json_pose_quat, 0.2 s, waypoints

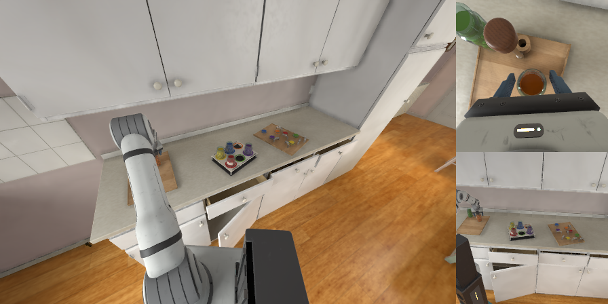R 441 -626 84, 30 -28 -91, -69 -72 0, 73. Base. Head -87 41. Camera -72 66 742, 4 -75 -66, -100 -5 0
{"arm": {"position": [0.441, -0.626, 0.084], "rotation": [0.078, 0.907, -0.363, 0.197], "gripper": 0.073}, "base": [0.000, 0.000, 0.000], "head": [-1.517, 0.714]}

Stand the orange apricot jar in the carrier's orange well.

{"arm": {"position": [0.442, -0.626, 0.085], "gripper": 0.048}}
